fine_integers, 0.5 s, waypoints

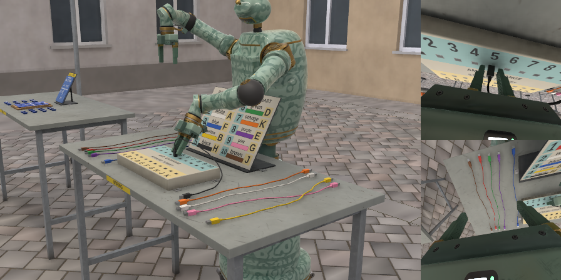R 419 -187 1232, 0 0 -100, -35 94 0, 110. L 479 237 914, 52 18 -84, -31 95 1, 27. Base. Camera 849 1951 1395, -27 -93 -24, -96 28 -1
41910,-18683,123242,-5521,30900,22,11000,47932,23737,91366,-4039,25340,1297,2750,0,0,0

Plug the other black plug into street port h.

41759,-18705,123339,-5518,30879,18,11000,46880,23617,93945,-3809,25435,1236,2695,-13,-1,3
